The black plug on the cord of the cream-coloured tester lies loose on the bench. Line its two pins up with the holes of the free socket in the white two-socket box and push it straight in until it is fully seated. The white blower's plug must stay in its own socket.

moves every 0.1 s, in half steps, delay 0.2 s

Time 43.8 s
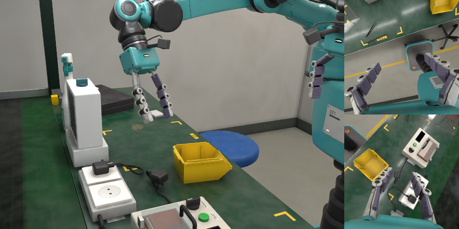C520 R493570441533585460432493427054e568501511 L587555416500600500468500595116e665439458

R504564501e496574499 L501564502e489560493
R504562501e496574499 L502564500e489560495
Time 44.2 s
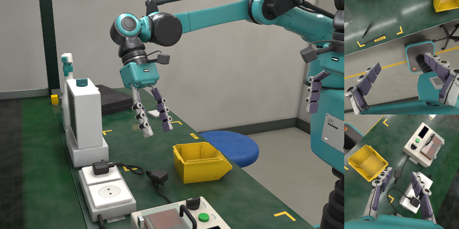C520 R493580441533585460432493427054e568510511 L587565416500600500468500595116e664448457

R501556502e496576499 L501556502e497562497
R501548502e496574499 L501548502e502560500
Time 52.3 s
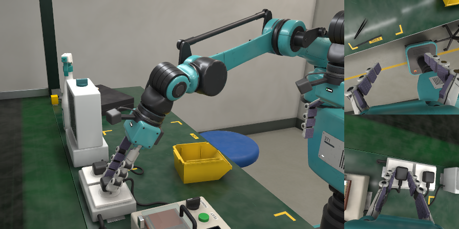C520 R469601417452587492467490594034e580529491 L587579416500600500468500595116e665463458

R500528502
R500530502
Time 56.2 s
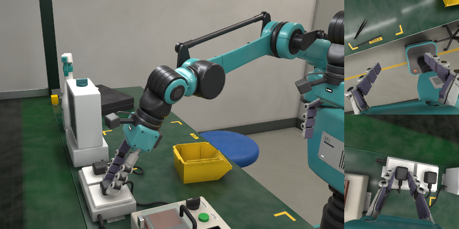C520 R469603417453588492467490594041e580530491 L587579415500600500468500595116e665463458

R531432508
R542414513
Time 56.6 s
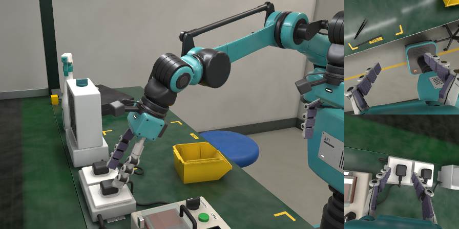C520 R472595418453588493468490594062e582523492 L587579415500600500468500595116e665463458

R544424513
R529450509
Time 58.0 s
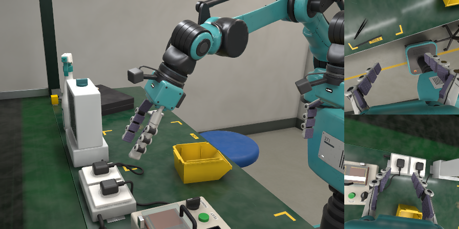C520 R481580420453588493468490594062e589506496 L587579415500600500468500595116e665463458

done
